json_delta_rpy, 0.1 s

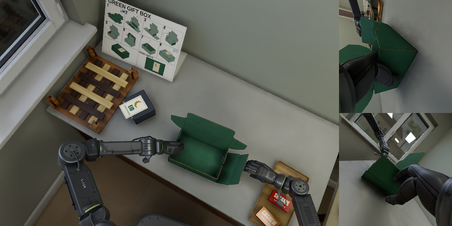R 478 -232 82, 13 62 -77, 16 76 64, 46, tips 12 10 105, 18 69 106, 3 68 105, -10 69 103, -24 71 92. L 508 103 24, 57 -2 -82, 7 100 3, 4, tips 10 -31 103, 17 -47 104, 3 -48 104, -10 -49 101, -23 -48 92. Base. Camera 154 18 1316, 36 12 -93, 31 -95 0

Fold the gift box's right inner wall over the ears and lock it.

{"right": {"position": {"x": 0.8, "y": 8.3, "z": 3.7}, "rotation": {"roll": 1.3, "pitch": -0.3, "yaw": 0.3}, "grip": 0.62, "thumb": {"thumb_x": -0.1, "thumb_y": -2.3, "thumb_z": 0.0}, "index": {"index_x": 0.0, "index_y": 1.9, "index_z": 0.0}, "middle": {"middle_x": -0.2, "middle_y": 2.3, "middle_z": 0.0}, "ring": {"ring_x": 0.0, "ring_y": 1.7, "ring_z": 0.0}}, "left": {"grip": 0.00}}
